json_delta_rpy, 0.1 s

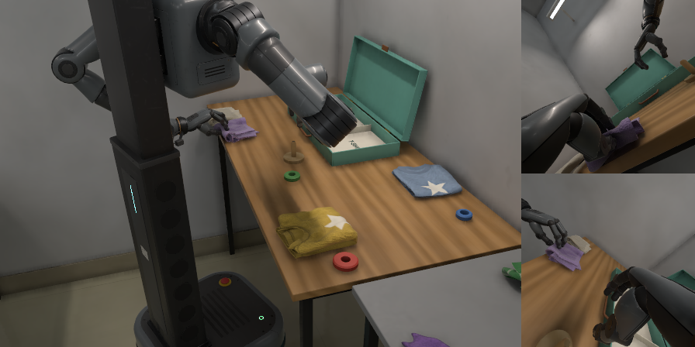R 392 -32 125, 9 16 -98, 44 88 18, 52, tips 17 12 123, 27 81 125, 6 81 125, -16 81 121. L 264 229 36, 75 -14 -65, -64 10 -76, 8, tips 16 -35 123, 24 -57 125, 6 -62 126, -14 -62 123. Base. Camera -523 -1154 725, 49 72 -48, 81 -58 -5

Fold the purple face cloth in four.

{"right": {"grip": 0.55}, "left": {"position": {"x": -0.7, "y": 0.2, "z": 1.3}, "rotation": {"roll": 0.0, "pitch": 0.3, "yaw": 0.0}, "grip": 0.58, "thumb": {"thumb_x": 0.4, "thumb_y": 3.0, "thumb_z": -0.2}, "index": {"index_x": 0.0, "index_y": -2.7, "index_z": -0.9}, "middle": {"middle_x": 0.0, "middle_y": -2.8, "middle_z": -0.8}}}
